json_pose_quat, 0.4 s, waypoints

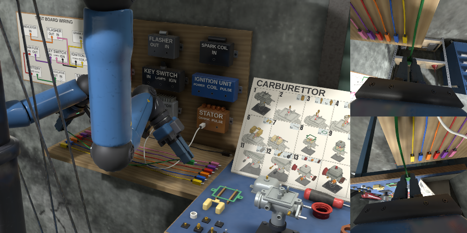R 386 -260 96, 7 -64 -77, 99 10 0, 12. L 387 236 95, 7 63 -77, -99 11 0, 12. Base. Camera -676 -776 677, 83 44 -36, 47 -88 2
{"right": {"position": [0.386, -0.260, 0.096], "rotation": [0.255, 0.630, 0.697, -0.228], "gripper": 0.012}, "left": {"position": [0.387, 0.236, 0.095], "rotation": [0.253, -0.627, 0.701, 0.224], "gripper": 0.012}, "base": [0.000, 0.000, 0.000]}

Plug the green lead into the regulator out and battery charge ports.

{"right": {"position": [0.408, -0.191, 0.148], "rotation": [0.305, 0.462, 0.816, -0.168], "gripper": 0.000}, "left": {"position": [0.410, 0.220, 0.148], "rotation": [0.296, -0.466, 0.818, 0.164], "gripper": 0.000}}
